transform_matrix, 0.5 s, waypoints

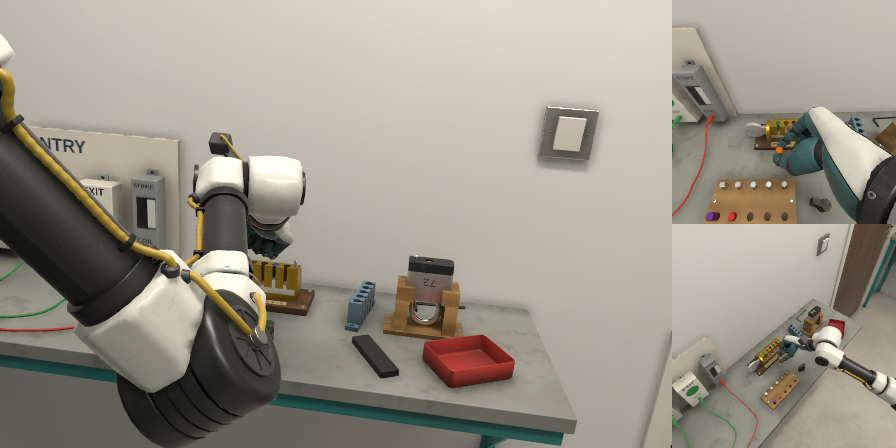R 517 -333 126, 26 55 -80, 90 -43 0, 1, tips 15 34 125, 16 57 126, 7 44 68, -10 41 61, -22 40 55. Base. Camera -321 -466 441, 96 -3 -29, -1 -100 7
matrix: 0.343 0.904 0.255 0.517 0.719 -0.428 0.547 -0.333 0.604 -0.004 -0.797 0.126; gripper: 0.001; thumb: 0.015 0.034 0.125; index: 0.016 0.057 0.126; middle: 0.007 0.044 0.068; ring: -0.010 0.041 0.061; little: -0.022 0.040 0.055
base: 0.000 0.000 0.000

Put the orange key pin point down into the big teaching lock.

matrix: 0.330 0.913 0.241 0.594 0.729 -0.408 0.550 -0.407 0.600 -0.006 -0.800 0.128; gripper: 0.000; thumb: 0.016 0.040 0.123; index: 0.017 0.052 0.125; ring: -0.010 0.042 0.061; little: -0.021 0.040 0.056
